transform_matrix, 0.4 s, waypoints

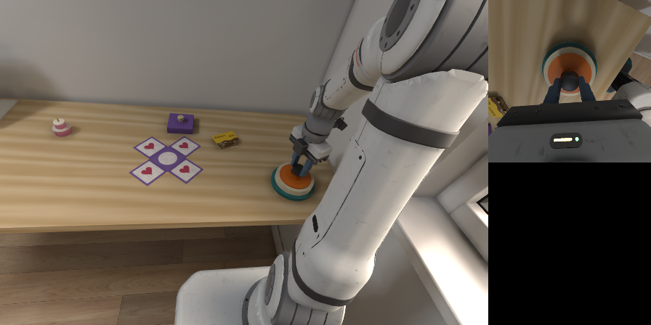R 416 -117 76, 0 0 -100, -91 -41 0, 35. Camera -52 179 579, 68 -18 -71, -12 -98 14
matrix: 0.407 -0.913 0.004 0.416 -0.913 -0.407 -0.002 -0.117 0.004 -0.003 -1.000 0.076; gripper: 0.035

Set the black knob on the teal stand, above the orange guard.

matrix: -0.401 -0.916 0.003 0.416 -0.916 0.401 -0.001 -0.117 0.000 -0.003 -1.000 0.075; gripper: 0.024
